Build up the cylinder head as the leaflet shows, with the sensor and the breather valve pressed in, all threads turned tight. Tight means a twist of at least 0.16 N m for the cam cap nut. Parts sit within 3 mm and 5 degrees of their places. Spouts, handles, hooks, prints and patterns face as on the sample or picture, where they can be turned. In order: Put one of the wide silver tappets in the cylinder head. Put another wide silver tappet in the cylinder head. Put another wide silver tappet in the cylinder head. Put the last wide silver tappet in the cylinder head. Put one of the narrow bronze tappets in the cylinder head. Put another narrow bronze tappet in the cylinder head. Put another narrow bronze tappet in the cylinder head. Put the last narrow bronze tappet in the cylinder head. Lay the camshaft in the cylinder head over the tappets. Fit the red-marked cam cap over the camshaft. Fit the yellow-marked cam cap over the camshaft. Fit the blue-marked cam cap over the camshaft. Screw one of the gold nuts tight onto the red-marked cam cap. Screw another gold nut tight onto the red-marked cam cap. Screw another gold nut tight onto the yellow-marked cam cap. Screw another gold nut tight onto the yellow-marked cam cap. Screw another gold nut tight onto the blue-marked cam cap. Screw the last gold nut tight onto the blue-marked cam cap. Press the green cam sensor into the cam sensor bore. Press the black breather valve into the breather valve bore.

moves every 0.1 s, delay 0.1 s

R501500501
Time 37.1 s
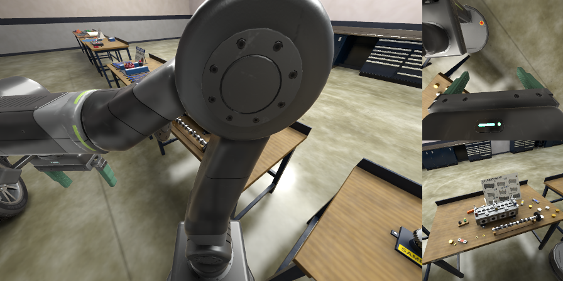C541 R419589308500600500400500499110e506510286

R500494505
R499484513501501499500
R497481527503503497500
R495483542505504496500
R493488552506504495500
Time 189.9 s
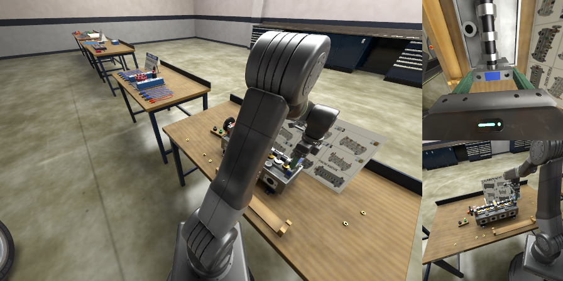C541 R595630360500600500578500563085e530519318

R499504499
R499504500
R499504500
R499504499
R499504499
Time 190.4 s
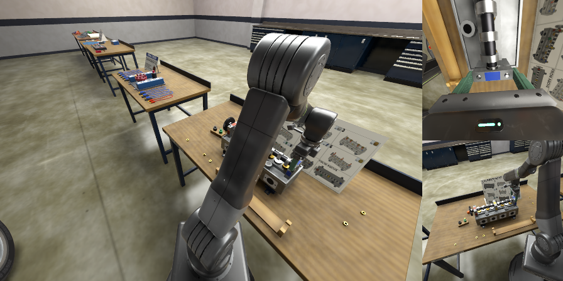C541 R595633359500600500578500563085e531520319

R499504499
R499503500
hold
hold
R499501499500500500512
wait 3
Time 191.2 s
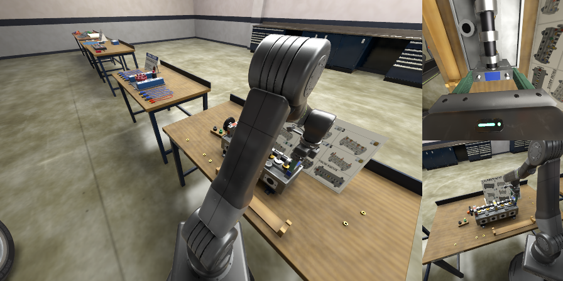C541 R595634360500600500578500563085e532521320

hold
hold
hold
hold
R501487498500498500500
R505477494500494500500
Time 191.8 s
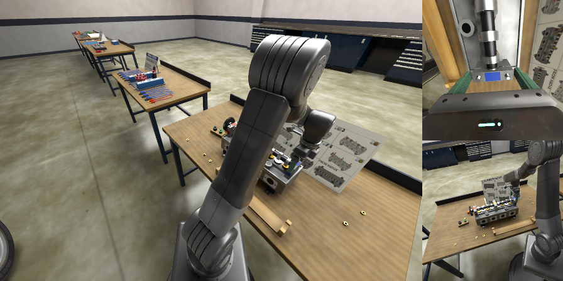C541 R595633359500600500577500564097e531520319

R518484482500485500500
R531498470500475500500
R537509465500468500500
R536514466500465500460
R533516468500463499460
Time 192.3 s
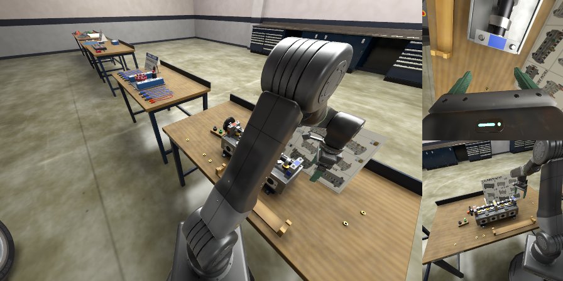C541 R611632344499600500539500592097e540522315

R531516470500462499460
R530516471500461499500
R529518472500461499460
R529519472500462499467
R529521472499462499500
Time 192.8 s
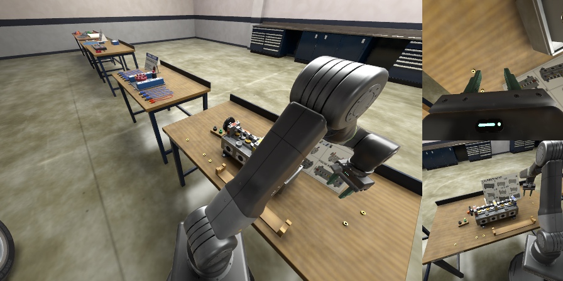C541 R628642328500600501467499594033e554529312

R529525473499462499500
R527529474500463500500
R524535476500465500500
R520539481500469499500
R512535488500478499500
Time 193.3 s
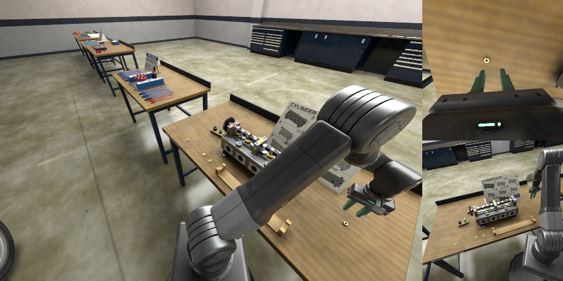C541 R642660315499600500415499553032e571542310

R505526494500487499500
R501513499500493499500
R499504500
hold
hold
hold
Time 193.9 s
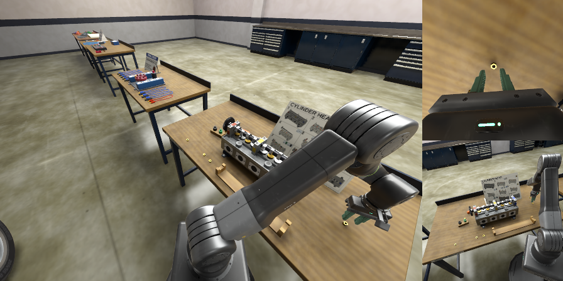C541 R644668313500600500409500542032e575546310

hold
R499499501
hold
R499499501
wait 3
R497508497
R495516495
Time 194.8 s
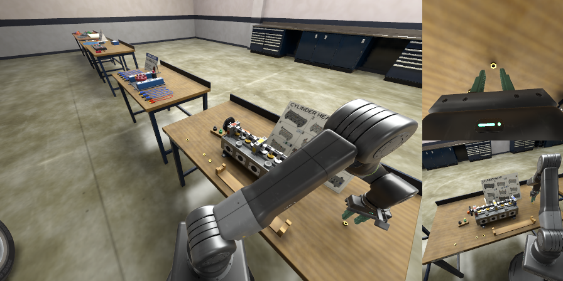C541 R644668314500600500409500542032e575547310

R495518497
R497515499
R498509500
hold
hold
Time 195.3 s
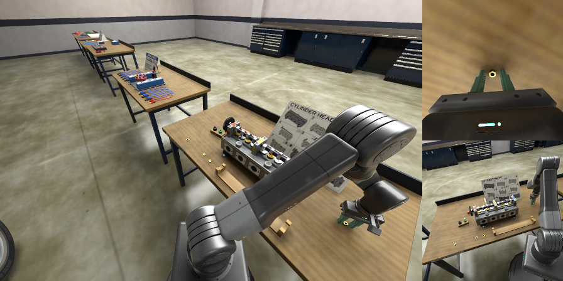C541 R642676312500600500409500542032e578550310

R500499500500501500468
hold
hold
hold
hold
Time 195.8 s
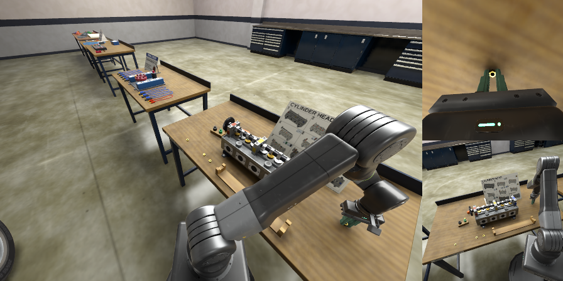C541 R643676312500600500410500543013e578550310

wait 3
R498486501500496500500
R495472503500493500500
R489460510500489500500
R483455516500484500500
R477456522500480500500
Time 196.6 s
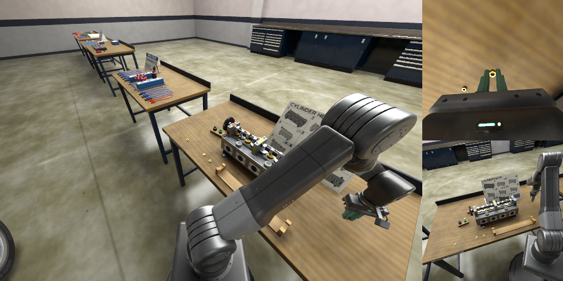C541 R638660317500600500404500526013e568540310

R473460526500478500500
R470464529500477500500
R469467531500476501500
R468470533500474501500
R467472534500473500500
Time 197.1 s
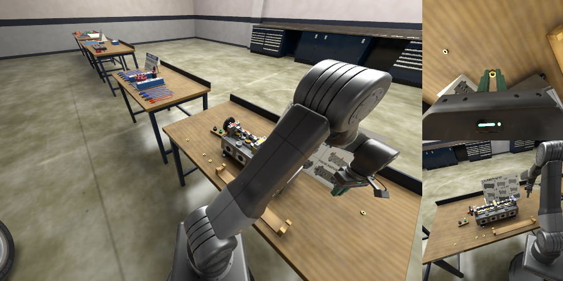C541 R623640333500600500402500481013e550527314

R466472533500471500500
R466472533500470500500
R466472533500470501500
R466472533500469501500
R466474534500468500500
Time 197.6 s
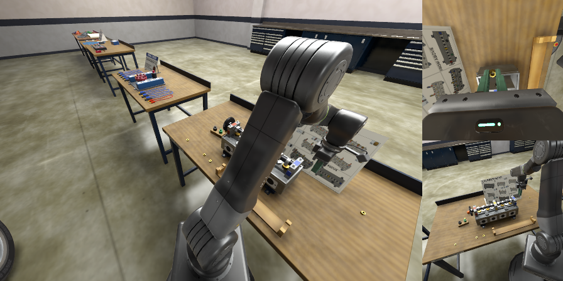C541 R605625352500600499429500430013e533520315

R465476535501468500500
R464478536501468501500
R463481536500467500500
R462485537500467500500
R462487537500468501500
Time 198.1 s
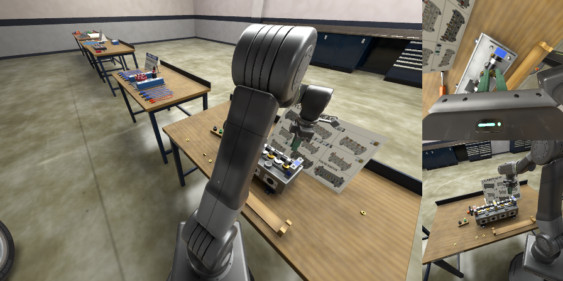C541 R585614372501600499484499401013e521517317

R462491538501469501500
R461494538501469500500
R461498538500469500500
R461501538500470501500
R461502538501472501500
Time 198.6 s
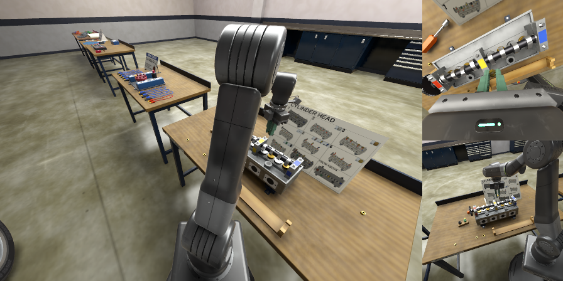C541 R564612394500600499543499410013e515518324

R461503538501473500500
R461504538501474500500
R461505538501475500500
R462506537500477501500
R462508537500478501500
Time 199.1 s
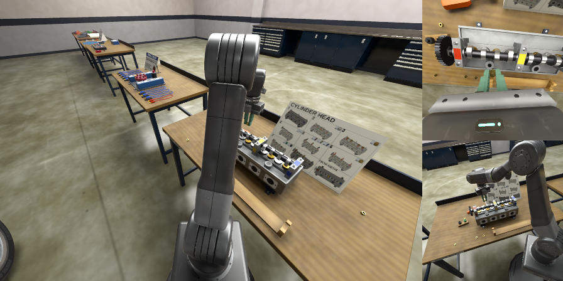C541 R543615416500600499581500441013e509523337

R464513535501481500500
R467518532501484500500
R477520521500488500500
R488520511500493500500
R496512503501497501500
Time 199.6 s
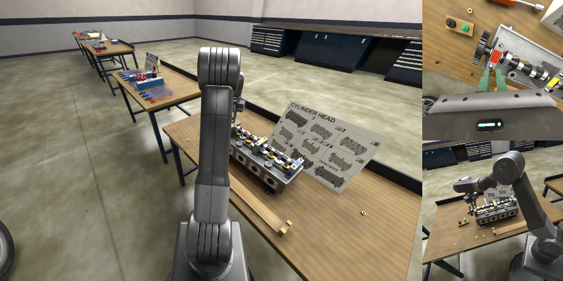C541 R529624430500600499594499465013e504530349

hold
hold
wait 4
R500500498
hold
hold
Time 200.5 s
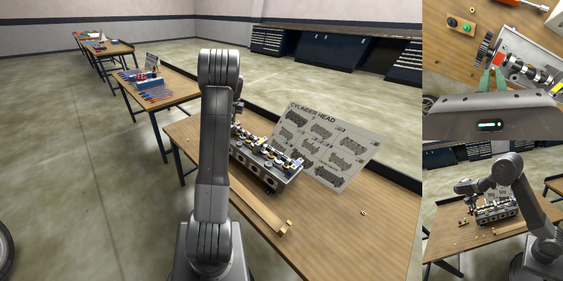C541 R529626430500600500594500465013e504530349

R500499499
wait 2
R500500499
R500502499
R500504499
R500504499
R500504498
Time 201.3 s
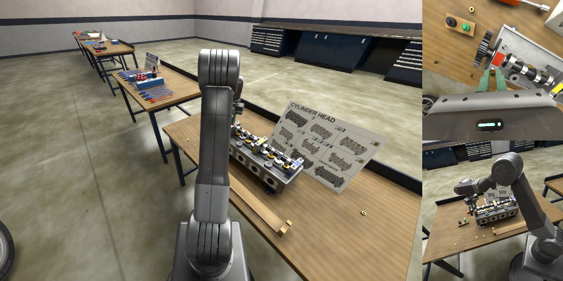C541 R529627430500600500594500465013e504530350

R500504498
R500504499
R500503499
R500502499
hold
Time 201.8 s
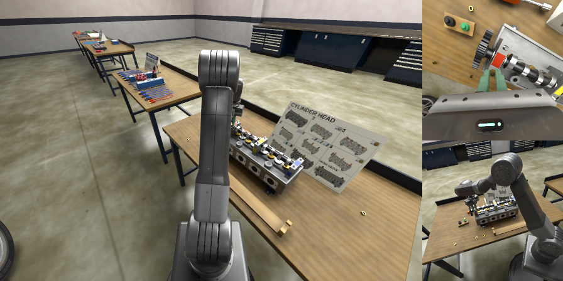C541 R529629430500600500594500465013e504531350

hold
R500502499500511500500
R500502499500524500500
R500502499500538500500
R500502499500549500500
R500502499500554500500
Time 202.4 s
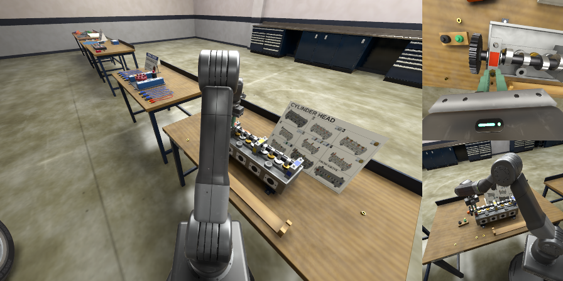C541 R529629431500600500563500422013e504531350

R501502499500555500500
R501502499500555500500
R501502498499556500500
R501502498499556500500
R501502498500555500500
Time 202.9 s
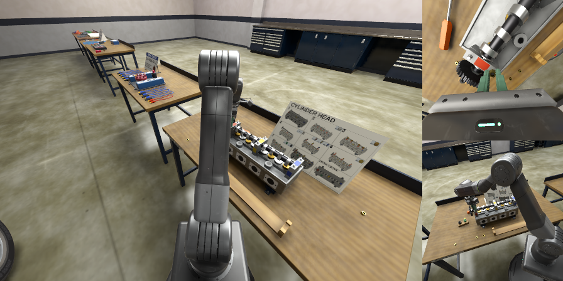C541 R529629431500600500464500407013e504531350

R501502498500555500500
R501502498499555500500
R500502497499555500500
R500501497500556500500
R500501497499556501500
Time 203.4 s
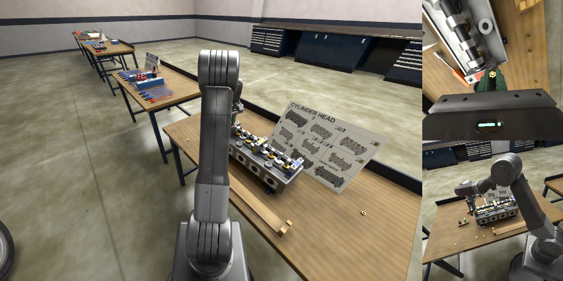C541 R529629431500600501401501484013e504531350

R500501497500555501500
R500501497500555500500
R500501497499555501500
R499501497499555501500
R499501497500556500500
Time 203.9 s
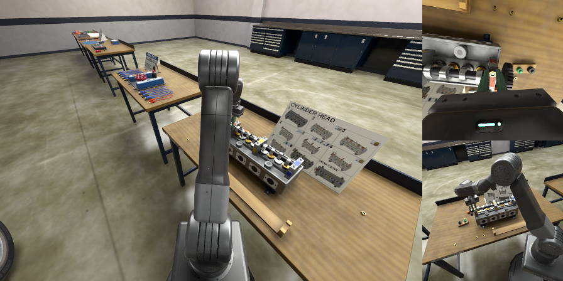C541 R529629431500600500436500577013e504531350

R499501497500556500500
R499501498499555501500
R499501498500555501500
R499501498500555500500
R499501498500555501500
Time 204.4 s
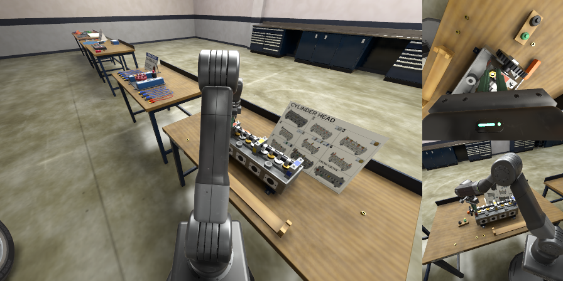C541 R529629430501600500535500594013e504531350

R499501498500555501500
R499501499500556500500
R499501499500554500500
R499501499500543501500
R499501499500530500500
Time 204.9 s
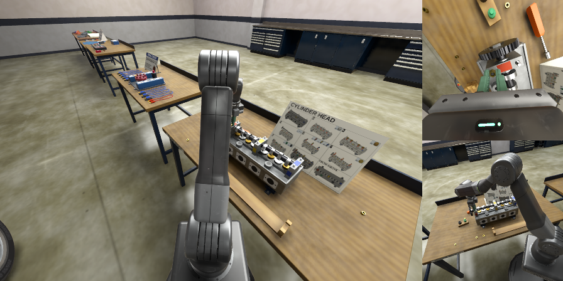C541 R529629430500600500597500524013e504531350

R499501499500517500500
hold
hold
R500499499
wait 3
R500499499500500500510
R500499499500500500508
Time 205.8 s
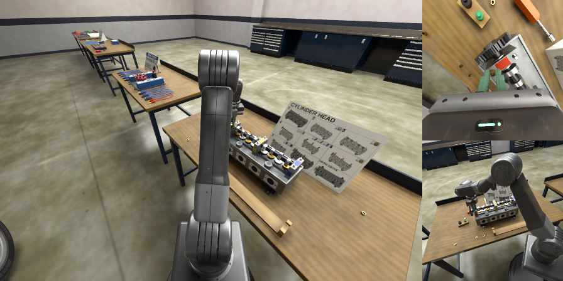C541 R529629430500600500600500510013e504531350

hold
hold
hold
R499500499500494500500
R499500500500486500500
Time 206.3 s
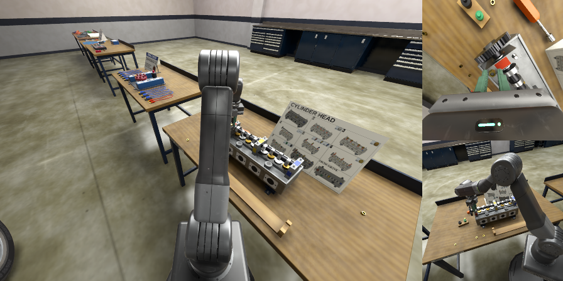C541 R529629430500600500599500511021e504531350

R500499500500477500500
R500499499500470500500
R500499499500461500500
R499499499500452500500
R499499499500447500500
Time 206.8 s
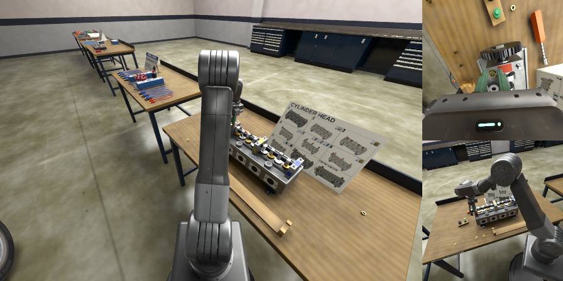C541 R529629430500600500577500563021e504531350

R500499499500445500500
R500499499500445500500
R500500499500446500500
R500500499500446500500
R500499499500445500500
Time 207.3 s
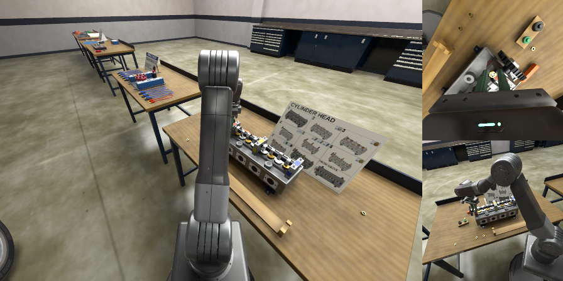C541 R529629430500600500484500599021e504531350

R500499499500445500500
R499499499500446500500
R499499499500446500500
R500499499500445500500
R500499499500445500500
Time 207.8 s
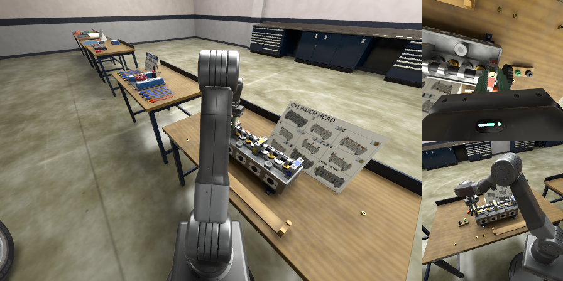C541 R529629430500600500407500536021e504531350

R500500499500445500500
R500500499500445500500
R500499499500446500500
R499499499500446500500
R499499499500445500500
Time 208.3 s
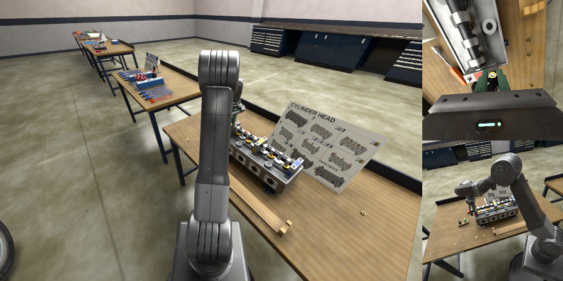C541 R529629430500600500422500437021e504531350

R500499499500445500500
R500499499501446500500
R500499499501446500500
R500499499500446500500
R500500499500453500500
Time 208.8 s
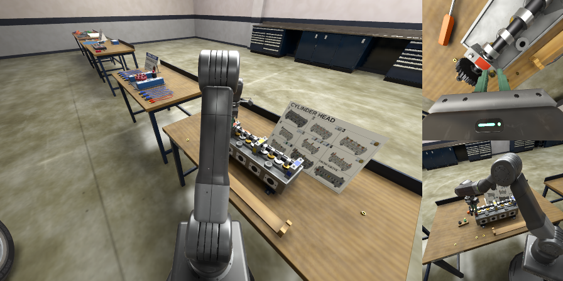C541 R529629430500600500515500401021e504531350

R499500499500463500500
R499499499500478500500
R500499499501492500500
hold
R500499499500500500479
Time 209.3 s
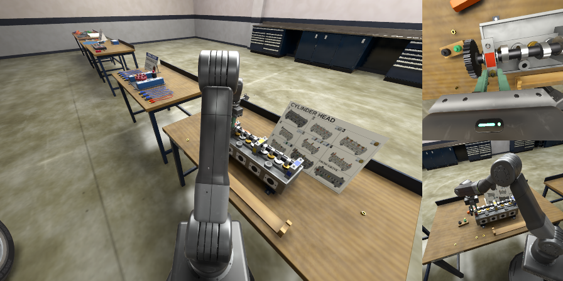C541 R529629430500600500558500419021e504531350

hold
hold
hold
R500499499500501500500
R500499499500514500500
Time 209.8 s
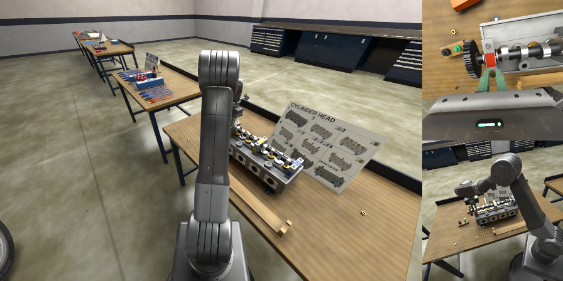C541 R529629431500600500558500418013e504531350

R500499499500531500500
R500499499500544500500
R500499499500551500500
R500499499500554500500
R500499499500555500500
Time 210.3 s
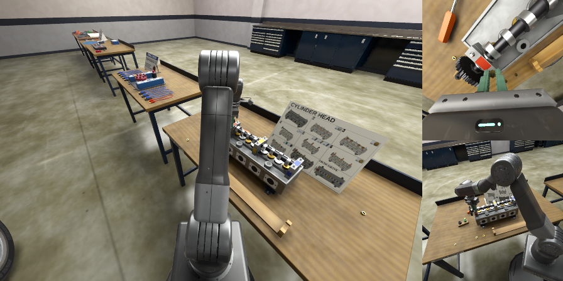C541 R529629430500600500479500402013e504531350

R500499499500555500500
R500499499500554500500
R500499499500554500500
R500499499500555500500
R500499499500555500500
